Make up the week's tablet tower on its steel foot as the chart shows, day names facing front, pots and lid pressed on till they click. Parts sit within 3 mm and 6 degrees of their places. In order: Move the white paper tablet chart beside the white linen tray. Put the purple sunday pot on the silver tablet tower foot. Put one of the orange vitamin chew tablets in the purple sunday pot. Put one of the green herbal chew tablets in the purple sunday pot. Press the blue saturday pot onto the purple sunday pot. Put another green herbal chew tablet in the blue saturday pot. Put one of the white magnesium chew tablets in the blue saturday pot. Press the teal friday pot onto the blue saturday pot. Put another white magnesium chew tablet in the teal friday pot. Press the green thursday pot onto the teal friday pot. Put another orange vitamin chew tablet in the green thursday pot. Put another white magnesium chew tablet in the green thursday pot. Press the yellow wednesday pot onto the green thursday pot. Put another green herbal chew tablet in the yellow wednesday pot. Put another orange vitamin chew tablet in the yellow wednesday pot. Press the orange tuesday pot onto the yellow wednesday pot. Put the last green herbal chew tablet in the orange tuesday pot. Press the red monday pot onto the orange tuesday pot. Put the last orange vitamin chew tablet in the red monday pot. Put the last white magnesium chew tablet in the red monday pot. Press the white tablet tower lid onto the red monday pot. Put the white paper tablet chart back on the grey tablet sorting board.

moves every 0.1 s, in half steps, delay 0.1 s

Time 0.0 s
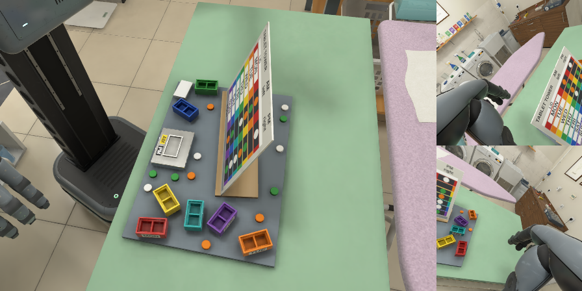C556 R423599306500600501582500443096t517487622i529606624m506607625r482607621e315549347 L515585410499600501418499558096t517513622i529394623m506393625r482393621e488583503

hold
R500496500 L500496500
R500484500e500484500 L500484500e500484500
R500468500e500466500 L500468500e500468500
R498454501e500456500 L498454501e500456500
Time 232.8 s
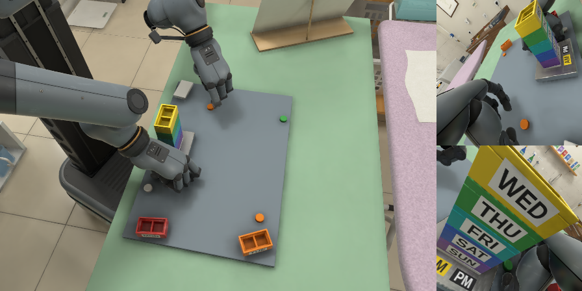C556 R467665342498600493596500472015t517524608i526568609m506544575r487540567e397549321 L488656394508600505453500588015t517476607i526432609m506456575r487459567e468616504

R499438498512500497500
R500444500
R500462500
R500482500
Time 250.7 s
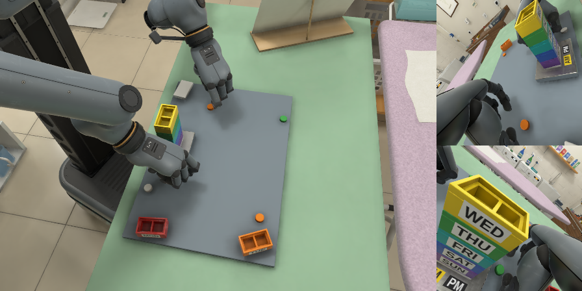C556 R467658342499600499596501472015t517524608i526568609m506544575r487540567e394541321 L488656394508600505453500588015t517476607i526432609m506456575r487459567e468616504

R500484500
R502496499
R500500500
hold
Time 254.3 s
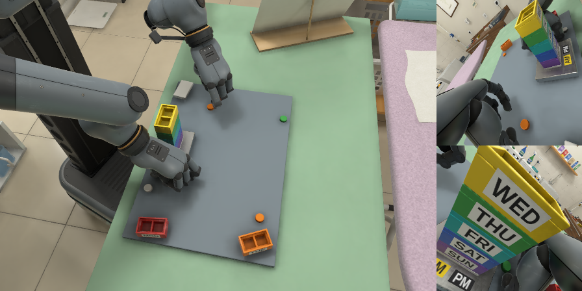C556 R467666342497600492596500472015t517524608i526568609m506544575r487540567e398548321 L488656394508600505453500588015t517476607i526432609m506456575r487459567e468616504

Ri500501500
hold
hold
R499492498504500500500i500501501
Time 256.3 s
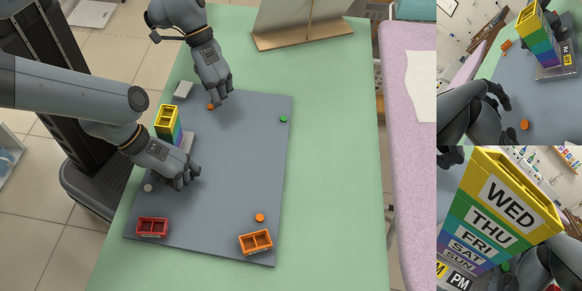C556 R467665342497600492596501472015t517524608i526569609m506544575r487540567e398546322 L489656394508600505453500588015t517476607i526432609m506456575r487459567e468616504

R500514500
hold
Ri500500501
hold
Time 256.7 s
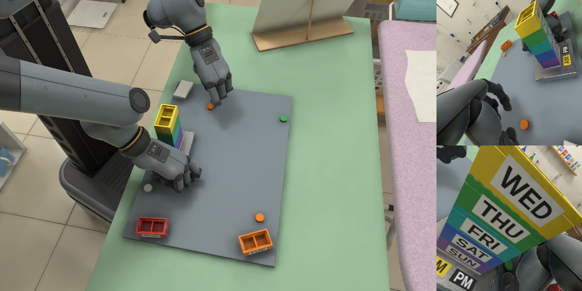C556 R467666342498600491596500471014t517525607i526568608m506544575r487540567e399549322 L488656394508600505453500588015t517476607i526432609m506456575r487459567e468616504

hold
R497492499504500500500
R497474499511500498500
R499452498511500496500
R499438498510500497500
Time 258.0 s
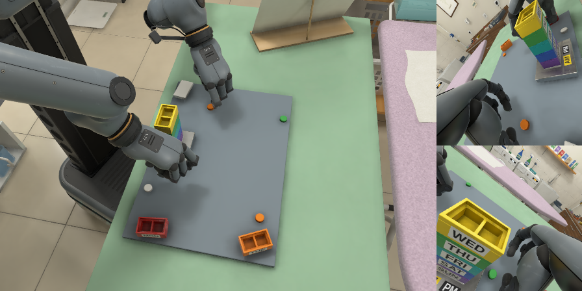C556 R467653342500600499596500471015t517524608i526568609m506544575r487540567e392538321 L488656394508600505453500588015t517476607i526432609m506456575r487459567e468616504

R501548502490500503500e533534504
R501552502490500503500e526540501
R500544500492500502500e519536501
R498530501e515524503
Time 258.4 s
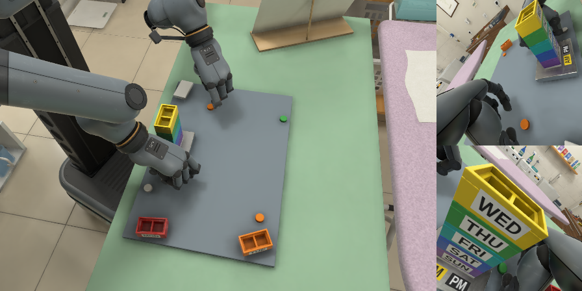C556 R467663343497600493596501471015t517524608i526568609m506544575r487540567e397544321 L489656394508600505453500588015t517476607i526432609m506456575r487459567e468616504

R499518503497500499500
R498514501
hold
Ri500501500
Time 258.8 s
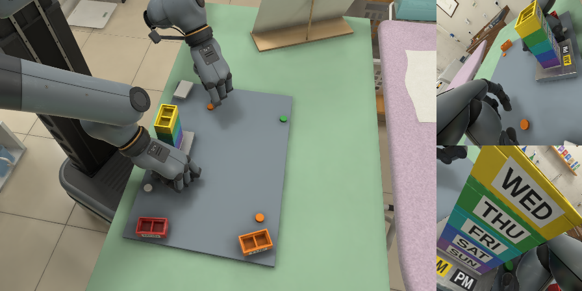C556 R467666342498600491596500471014t517524607i526568609m506544575r487540567e399548322 L488656395508600505453500588015t517476607i526432609m506456575r487459567e468616504

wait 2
R499492498506500499500
R499474498511500498500i500500501
R501450497512500497500
R500438500510500497500
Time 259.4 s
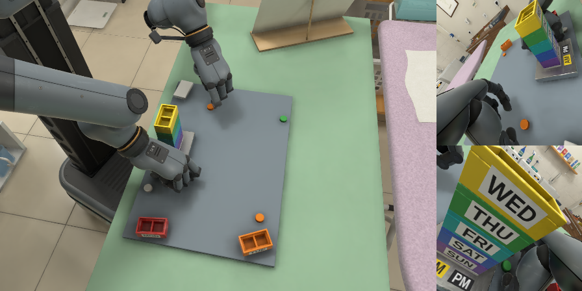C556 R467664342498600495596500471015t517524608i526568609m506544575r487540567e397546321 L489656394508600505453500588015t517476607i526432609m506456575r487459567e468616504

R500446500506500499500
R498462501
R500480500
hold
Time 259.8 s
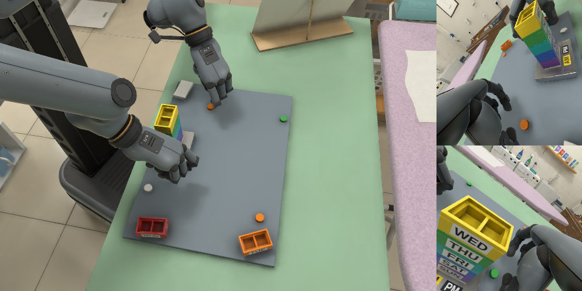C556 R467653342500600500596500471015t517524608i526568609m506544575r487540567e392538321 L488656394508600505453500588015t517476607i526432609m506456575r487459567e468616504

hold
hold
R501516502496500500500
R501536502491500501500
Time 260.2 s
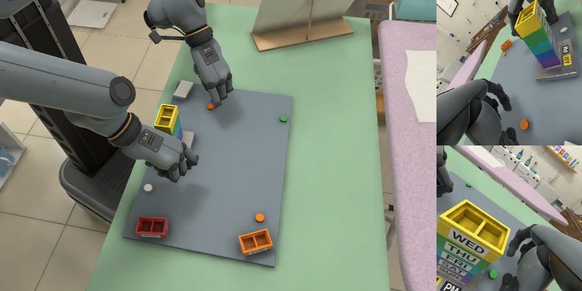C556 R467653342499600500596501471015t517524608i526568609m506544575r487540567e392537321 L488656394508600505453500588015t517476607i526432609m506456575r487459567e468616504

R501550502489500502500
R502554499489500502500
R500546500492500502500
R499530503494500501500
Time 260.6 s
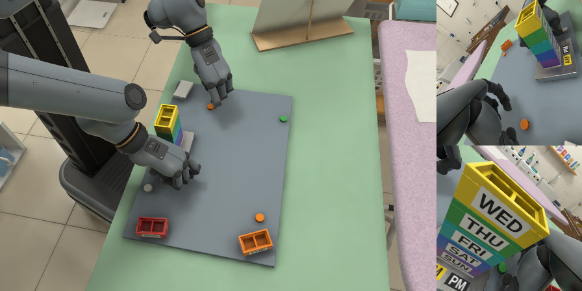C556 R467664342498600493596500471015t517524608i526568609m506544575r487540567e397545321 L489656394508600505453500588015t517476607i526432609m506456575r487459567e468616504

R500518500
R498514501
hold
hold
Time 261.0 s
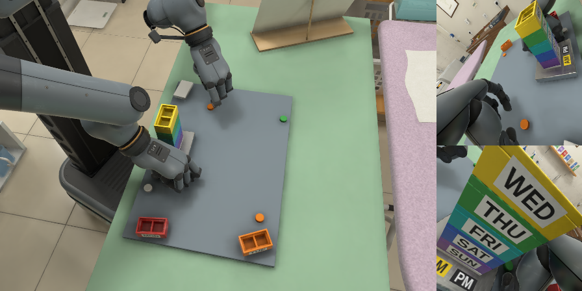C556 R467666342498600490596499471014t517525607i526568608m506544575r487540567e399549322 L488656395508600505453500588015t517476607i526432609m506456575r487459567e468616504

R499510498
hold
R497506499
R499494498504500500500
R498476497511500498500i500501502e485474497
R499450498512500497500i500501501
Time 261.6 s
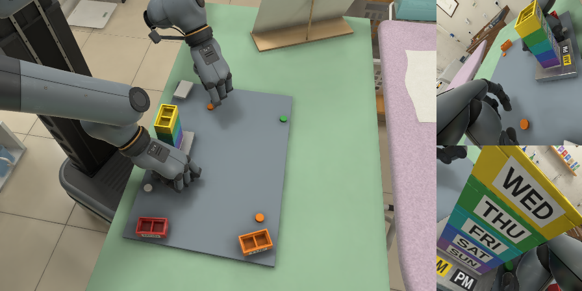C556 R467666342498600492596500471014t517525608i526568609m506544575r487540567e398548321 L488656394508600505453500588015t517476607i526432609m506456575r487459567e468616504

R498436501512498497500
R500444500i500499499
R500464500503500501500i500499499
R502484499
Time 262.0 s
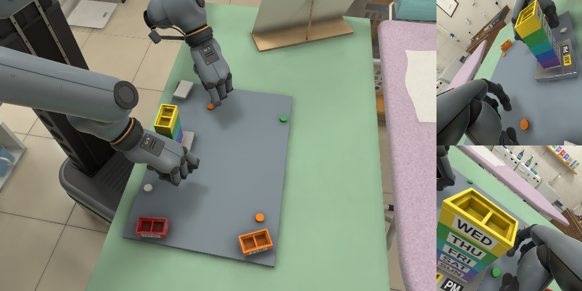C556 R467655342500600500596500472015t517524608i526569610m506544575r487540567e393539321 L488656394508600505453500588015t517476607i526432609m506456575r487459567e468616504

hold
R500500500
hold
R498502501
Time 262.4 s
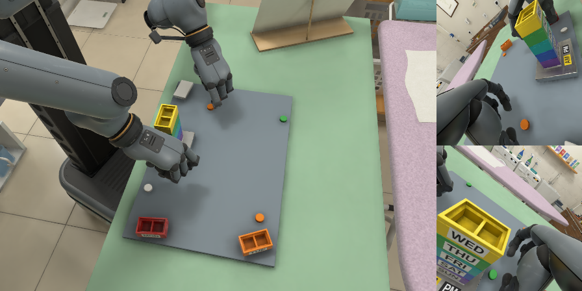C556 R467653342499600500596501472015t517524608i526568609m506544575r487540567e393537322 L489656394508600505453500588015t517476607i526432609m506456575r487459567e468616504

R498516501496500500500
R499532503491500501500
R501548502489500502500
R501554502489500502500
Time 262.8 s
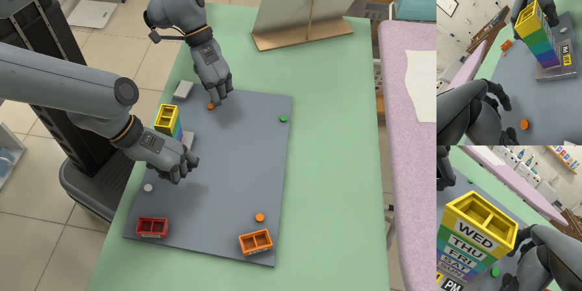C556 R467656342499600497596500472015t517524608i526568609m506544575r487540567e394540321 L488656394508600505453500588015t517476607i526432609m506456575r487459567e468616504

R498544501492500502500
R498528501496500500500
R500518500
R498514501
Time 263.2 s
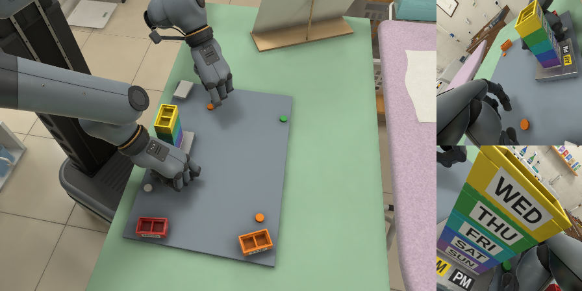C556 R467666342497600491596500472015t517524608i526568609m506544575r487540567e399547322 L489656394508600505453500588015t517476607i526432609m506456575r487459567e468616504

R498508501
hold
Ri500501501
hold
R497504499
R499492498504500500500
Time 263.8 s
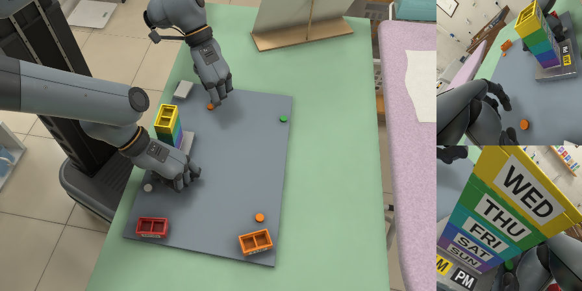C556 R467667342498600491596499472014t517525607i526568608m506544575r487540567e399549322 L488656394508600505453500588015t517476607i526432609m506456575r487459567e468616504

R499474498511500498500
R499450498512500497500e476456498
R497438499511500498500e476446503
R501446502e481454504
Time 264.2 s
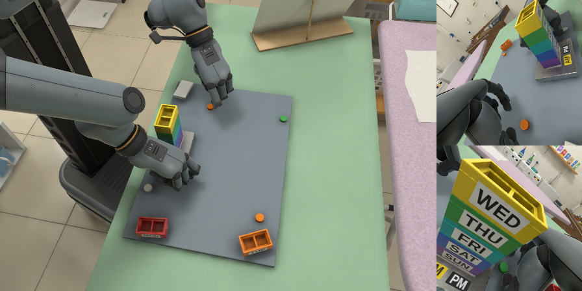C556 R467661342499600497596500472015t517525608i526568609m506544575r487540567e395544321 L489656394508600505453500588015t517476607i526432609m506456575r487459567e468616504

R501462502e489470504
R500482500e495484503
Re498494501
hold
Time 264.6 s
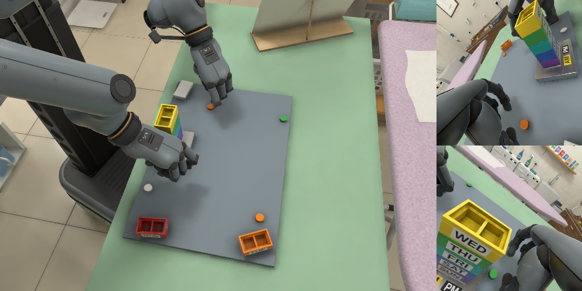C556 R467652342499600499596500472015t517525608i526568609m506544575r487540567e392537322 L488656394508600505453500588015t517476607i526432609m506456575r487459567e468616504

hold
R501516502496500500500
R503534501492500502500
R503550501492500502500
